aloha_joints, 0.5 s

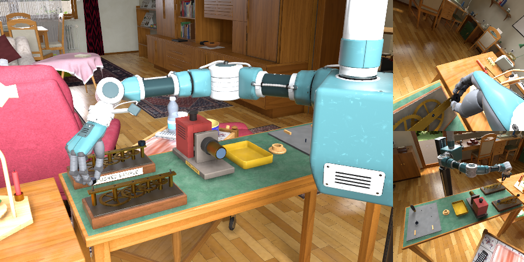R joints 89 7 -91 53 115 -60 -44, 638 132 114, -1 1 -100, 13 99 1, 17, tips 16 28 125, 24 59 125, 6 62 126, -10 43 56, -22 42 51. Torso joints 601. Base. Camera 7 810 553, 41 -85 -34, -90 -44 -1
[1.558, 0.130, -1.584, 0.928, 2.009, -1.052, -0.764, 0.18, 0.016, 0.028, 0.125, 0.024, 0.059, 0.125, 0.006, 0.062, 0.126, -0.010, 0.043, 0.056, -0.022, 0.042, 0.051, 0.601, 0.000, 0.000, 0.000]

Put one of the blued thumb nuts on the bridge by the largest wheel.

[1.560, 0.140, -1.586, 0.948, 2.006, -1.047, -0.753, 0.02, 0.015, 0.038, 0.122, 0.023, 0.055, 0.124, 0.006, 0.057, 0.124, -0.010, 0.043, 0.055, -0.021, 0.041, 0.051, 0.601, 0.000, 0.000, 0.000]
